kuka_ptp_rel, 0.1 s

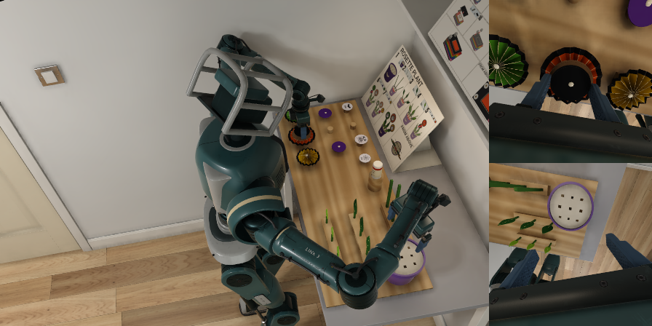R joints 103 56 -95 102 104 -92 24, 448 -257 301, -5 10 -99, 36 -92 -11, 110. L joints 77 90 -109 119 72 -62 33, 296 411 80, 1 1 -100, -1 -100 -1, 62. Torso joints 469. Base. Camera 6 -1004 1609, 2 65 -76, 98 -15 -10

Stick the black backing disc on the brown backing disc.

R: PTP_REL {A1 -0.02, A2 -0.07, A3 -0.01, A4 -0.10, A5 0.00, A6 0.00, A7 -0.03}
L: PTP_REL {A1 0.01, A2 -0.06, A3 -0.01, A4 -0.08, A5 0.05, A6 0.00, A7 -0.03}
L: GRIP(60.4)
